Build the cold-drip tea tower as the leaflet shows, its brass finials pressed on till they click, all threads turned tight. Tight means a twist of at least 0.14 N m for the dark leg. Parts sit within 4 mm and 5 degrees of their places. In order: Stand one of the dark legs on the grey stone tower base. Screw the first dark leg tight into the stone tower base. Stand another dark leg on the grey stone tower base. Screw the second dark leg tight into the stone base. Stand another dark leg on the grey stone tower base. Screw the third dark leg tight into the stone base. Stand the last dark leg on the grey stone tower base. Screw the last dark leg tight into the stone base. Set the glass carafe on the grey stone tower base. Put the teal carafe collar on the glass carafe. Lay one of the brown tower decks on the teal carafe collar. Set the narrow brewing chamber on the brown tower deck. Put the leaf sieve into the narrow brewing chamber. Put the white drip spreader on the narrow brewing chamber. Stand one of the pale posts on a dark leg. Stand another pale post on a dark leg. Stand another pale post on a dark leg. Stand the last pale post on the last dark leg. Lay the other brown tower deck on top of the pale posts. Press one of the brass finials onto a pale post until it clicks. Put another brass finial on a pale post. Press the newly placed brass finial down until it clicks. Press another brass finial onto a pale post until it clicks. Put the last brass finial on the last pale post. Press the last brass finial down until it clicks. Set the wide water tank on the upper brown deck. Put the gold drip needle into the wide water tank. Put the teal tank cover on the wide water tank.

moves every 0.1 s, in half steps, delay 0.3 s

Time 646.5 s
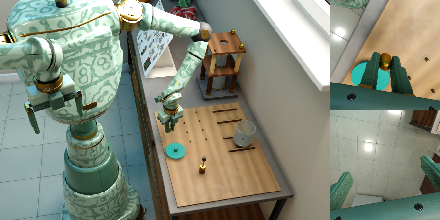C545 R434677417500600499584501554110e363633427 L515808537500600500583500556019e542697574

L540436561500462500500
L543436562502462500500
L541438562502462502500
L540438561500462502500e445452582
L541436562500460500500
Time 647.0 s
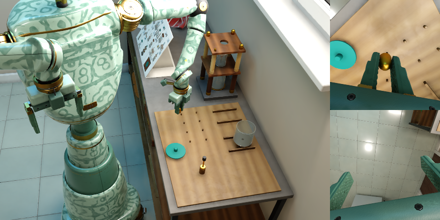C545 R434677417500600499584501554110e363633427 L526791552500600500559500580019e536681598

L540436561500462500500
L540436561500462500500
L542438560500462500500
L543438562500462500500
L541438562502462500500e449468530
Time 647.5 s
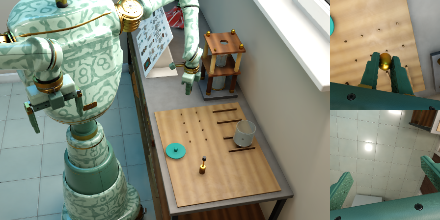C545 R434677417500600499584501554110e363634427 L536775567499600500529500596019e520669616

L540436561502462500500e452472525
L542436560500462500500e454472523
L543436562500462500500e462472515
L540438561500462500500e469472509
L540438561500462500500e475476506
